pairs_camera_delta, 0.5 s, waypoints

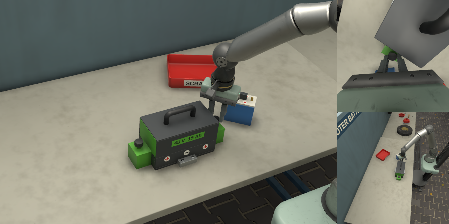R 151 14 1581, -6 77 63, -92 -29 26, 24. Camera 1918, 6 -78 -63

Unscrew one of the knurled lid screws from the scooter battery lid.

position x=+2 y=+2 z=-2 rotation rx=-1.5 ry=+15.2 rz=+12.7 grip=+15
